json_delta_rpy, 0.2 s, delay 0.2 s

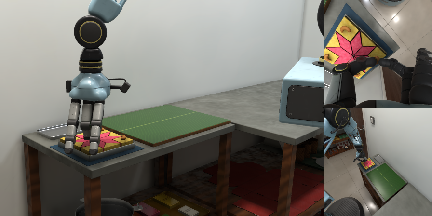R 667 71 840, -1 3 -100, -35 94 3, 5, tips 0 -16 158, 30 111 168, 0 12 160, -30 110 169. Camera 99 906 1174, 39 -89 -24, -91 -41 2

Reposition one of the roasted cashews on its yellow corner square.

{"arm": {"position": {"x": 0.6, "y": 1.6, "z": -10.2}, "rotation": {"roll": 0.0, "pitch": 0.0, "yaw": 0.5}, "grip": 0.00}}
